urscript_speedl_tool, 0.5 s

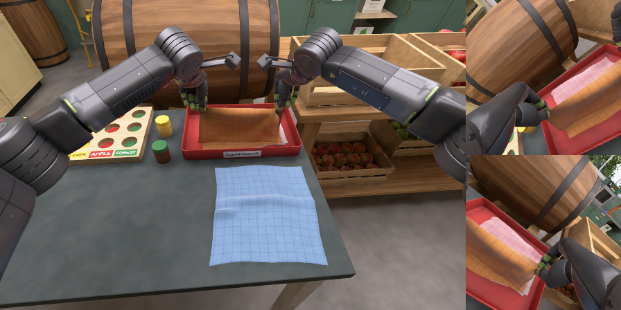R 135 388 556, -3 100 0, -12 0 99, 0, tips 15 39 123, 18 53 125, 4 54 125, -12 48 122, -27 50 110. L -84 379 535, 2 100 0, 4 0 -100, 0, tips 16 -44 125, 21 -55 127, 2 -48 126, -13 -47 122, -28 -49 109. Base. Head -3 42. Camera 511, 0 73 68, 100 0 0

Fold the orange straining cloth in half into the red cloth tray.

speedl(in_tool([0.004, -0.033, -0.008, 0.00, 0.00, -0.05]), a=5) # right
rq_move(255) # right
set_thumb([0.000, 0.000, 0.000]) # right
set_index([0.000, 0.000, 0.000]) # right
set_middle([0.000, 0.000, 0.000]) # right
set_ring([0.000, 0.000, 0.000]) # right
set_little([0.000, 0.000, 0.000]) # right
speedl(in_tool([0.000, 0.042, -0.005, 0.01, 0.00, -0.06]), a=5) # left
rq_move(255) # left
set_thumb([0.000, 0.000, 0.000]) # left
set_index([0.000, 0.000, 0.000]) # left
set_middle([0.000, 0.000, 0.000]) # left
set_ring([0.000, 0.000, 0.000]) # left
set_little([0.000, 0.000, 0.000]) # left
set_base([0.000, 0.000, 0.000])
set_head([0.00, 0.00])
